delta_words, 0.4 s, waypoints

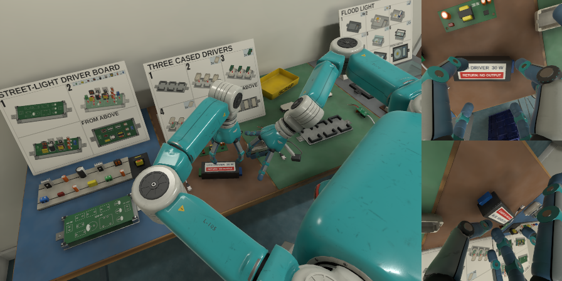R 96 629 519, -65 76 -5, -75 -65 -11, 3, tips 0 -8 123, 90 0 114, 0 8 123, -91 0 113. L 16 606 520, 0 100 1, 71 0 70, 85, tips 0 49 123, 49 0 123, 0 -49 123, -49 0 123. Base. Camera 713, -4 73 68, 100 5 0

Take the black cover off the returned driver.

R left 3 down 6 open 1t500500500i504500497m500500500r496500497 L left 1 down 7 near 1 open 1t500500500i500500500m500500500r500500500 B499500499
